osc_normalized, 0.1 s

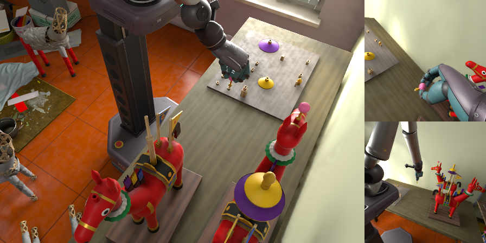R 452 -41 1026, 0 2 -100, 92 39 1, 15, tips 15 33 124, 24 64 125, 6 62 125, -10 41 60, -21 41 54. Base. Camera 734 -622 1672, -37 45 -81, 77 63 0

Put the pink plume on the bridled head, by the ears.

[0.026, -0.115, 0.088, 0.001, 0.007, -0.041, 0.99, 0.000, 0.000, 0.000, 0.000, 0.000, 0.000, 0.000, 0.000, 0.000, 0.000, 0.000, 0.000, 0.000, 0.000, 0.000, 0.000, 0.000, 0.000]
